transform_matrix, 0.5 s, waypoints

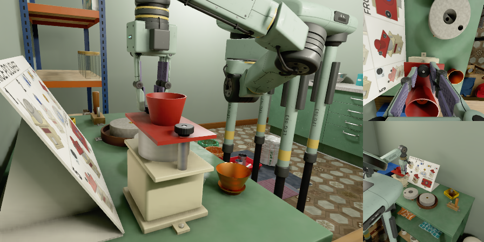R 712 161 1042, 0 0 -100, -99 14 0, 28. Base. Camera 965 590 1135, -60 -76 -26, -79 61 5
matrix: -0.142 -0.990 0.002 0.712 -0.990 0.142 0.000 0.161 -0.001 -0.002 -1.000 1.042; gripper: 0.028
base: 0.000 0.000 0.000

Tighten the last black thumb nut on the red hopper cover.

matrix: -0.205 -0.979 0.001 0.712 -0.979 0.205 -0.002 0.161 0.002 -0.002 -1.000 1.042; gripper: 0.038
